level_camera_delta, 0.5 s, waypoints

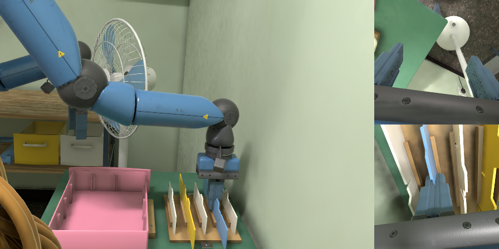R 99 416 839, 1 100 0, -99 0 -12, 2. L -301 328 1074, 0 100 0, -46 0 89, 94. Base. Camera 457, 2 26 97, 100 -8 0

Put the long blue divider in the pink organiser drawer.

R493437499500500500498 B500500500
